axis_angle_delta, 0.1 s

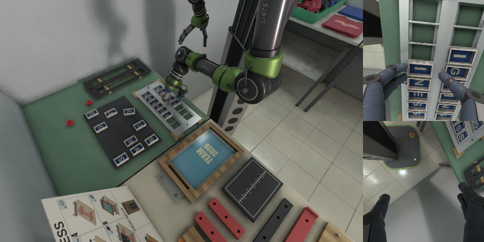R 80 -221 1037, 22 0 -98, 98 0 22, 126, tips 0 -75 146, 12 74 147, -12 74 147. L 238 57 890, 0 -1 -100, 87 49 0, 58, tips 0 37 145, 12 -38 146, -12 -38 146. Base. Camera 336 647 1534, -14 -57 -81, -98 19 4

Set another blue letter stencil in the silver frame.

right position: 0.0 0.0 0.0; thumb: 0.0 0.0 0.0; index: 0.0 0.0 0.0; middle: 0.0 0.0 0.0
left position: 3.4 3.5 1.4; rotation: 0.25 -0.96 -0.10 0.1; gripper: 5.9; thumb: 0.0 0.1 0.0; index: 0.0 0.1 0.0; middle: 0.0 0.1 0.0
base: 0.0 0.0 0.0
